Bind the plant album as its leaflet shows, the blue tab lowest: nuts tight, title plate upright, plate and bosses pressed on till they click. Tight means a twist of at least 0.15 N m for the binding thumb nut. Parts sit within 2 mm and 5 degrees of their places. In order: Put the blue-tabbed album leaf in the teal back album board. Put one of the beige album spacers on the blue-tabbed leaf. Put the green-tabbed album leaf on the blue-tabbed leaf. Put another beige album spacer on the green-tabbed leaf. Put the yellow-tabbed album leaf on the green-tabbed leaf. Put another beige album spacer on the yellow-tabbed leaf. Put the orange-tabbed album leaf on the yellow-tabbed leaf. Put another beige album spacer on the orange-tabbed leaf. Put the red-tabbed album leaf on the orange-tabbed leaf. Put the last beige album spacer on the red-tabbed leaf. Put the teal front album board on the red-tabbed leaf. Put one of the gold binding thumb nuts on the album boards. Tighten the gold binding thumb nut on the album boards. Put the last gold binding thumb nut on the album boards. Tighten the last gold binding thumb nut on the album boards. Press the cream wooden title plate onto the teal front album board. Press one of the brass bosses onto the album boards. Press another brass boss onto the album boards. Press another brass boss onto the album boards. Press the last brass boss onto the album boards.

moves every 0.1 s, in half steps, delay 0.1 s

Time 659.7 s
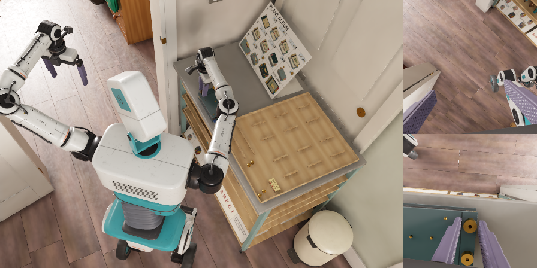C559 R517858532500600500445500583032e539793460 L376795493500600500597500475128e349742424

R500500500500390500500
R500500500500390500500
R500500500500390500500
R500500500502398500500
R500500500502438500500
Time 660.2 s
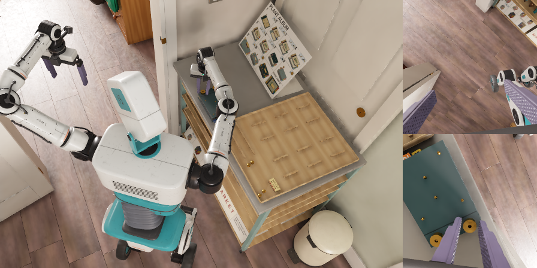C559 R517858532499600500400499496032e539793459 L376795493500600500597500475128e349742424

R500500500500480498500
R500500500
R500500500500500500481
hold
hold
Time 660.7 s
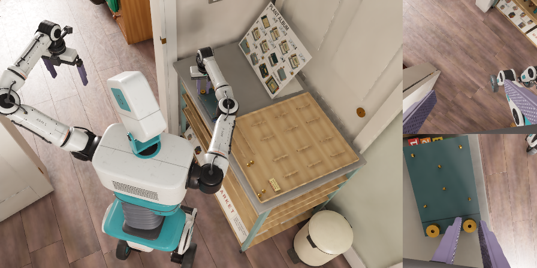C559 R517858532500600501401500486032e539793460 L376795493500600500597500475128e349742424

hold
hold
hold
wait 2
R500500500500546500500
R500500500500592500500
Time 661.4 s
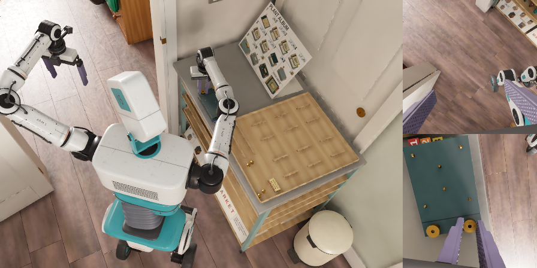C559 R517858532500600501400500500023e539793460 L376795493500600500597500475128e349742424

R500500500500608500500
R500500500500610500500
R500500500500610500500
R500500500500608502500
R500500500500608502500
